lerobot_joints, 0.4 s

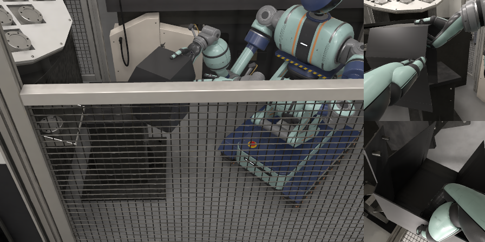R joints 41 2 10 126 8 -92 172, 618 -299 825, 93 2 36, 36 -1 -93, 0, tips 16 40 124, 21 53 126, 5 55 126, -11 53 121. L joints 85 20 -78 94 87 -43 34, 520 -148 691, -24 -49 -84, -68 70 -21, 31, tips 55 -104 75, 27 -147 93, 4 -153 102, -18 -145 97. Torso joints 7. Camera 1556 682 1793, -51 -51 -70, -70 72 -1
{"right_j1.pos": 41.1, "right_j2.pos": 2.2, "right_j3.pos": 9.8, "right_j4.pos": 125.7, "right_j5.pos": 8.1, "right_j6.pos": -92.4, "right_j7.pos": 172.2, "right_grip.pos": 0, "right_thumb_x.pos": 16.0, "right_thumb_y.pos": 40.5, "right_thumb_z.pos": 123.5, "right_index_x.pos": 21.4, "right_index_y.pos": 53.0, "right_index_z.pos": 125.9, "right_middle_x.pos": 5.1, "right_middle_y.pos": 54.5, "right_middle_z.pos": 125.8, "right_ring_x.pos": -11.4, "right_ring_y.pos": 53.5, "right_ring_z.pos": 121.1, "left_j1.pos": 85.1, "left_j2.pos": 19.7, "left_j3.pos": -78.1, "left_j4.pos": 93.7, "left_j5.pos": 87.3, "left_j6.pos": -42.9, "left_j7.pos": 34.2, "left_grip.pos": 33, "left_thumb_x.pos": 55.4, "left_thumb_y.pos": -103.6, "left_thumb_z.pos": 74.5, "left_index_x.pos": 27.3, "left_index_y.pos": -146.8, "left_index_z.pos": 92.9, "left_middle_x.pos": 4.3, "left_middle_y.pos": -153.3, "left_middle_z.pos": 101.9, "left_ring_x.pos": -17.6, "left_ring_y.pos": -144.9, "left_ring_z.pos": 97.4, "t1.pos": 7.3}

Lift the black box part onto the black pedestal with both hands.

{"right_j1.pos": 47.8, "right_j2.pos": 7.2, "right_j3.pos": 14.7, "right_j4.pos": 117.8, "right_j5.pos": 7.0, "right_j6.pos": -90.5, "right_j7.pos": 171.4, "right_grip.pos": 0, "right_thumb_x.pos": 20.1, "right_thumb_y.pos": 81.3, "right_thumb_z.pos": 98.5, "right_index_x.pos": 18.3, "right_index_y.pos": 27.1, "right_index_z.pos": 112.0, "right_middle_x.pos": 5.0, "right_middle_y.pos": 42.3, "right_middle_z.pos": 120.3, "right_ring_x.pos": -10.8, "right_ring_y.pos": 46.3, "right_ring_z.pos": 118.1, "left_j1.pos": 82.6, "left_j2.pos": 6.1, "left_j3.pos": -74.6, "left_j4.pos": 75.7, "left_j5.pos": 92.8, "left_j6.pos": -36.7, "left_j7.pos": 17.4, "left_grip.pos": 34, "left_thumb_x.pos": 55.4, "left_thumb_y.pos": -103.6, "left_thumb_z.pos": 74.6, "left_index_x.pos": 32.0, "left_index_y.pos": -148.1, "left_index_z.pos": 90.0, "left_middle_x.pos": 4.2, "left_middle_y.pos": -153.3, "left_middle_z.pos": 101.9, "left_ring_x.pos": -18.0, "left_ring_y.pos": -144.8, "left_ring_z.pos": 97.3, "t1.pos": 8.4}
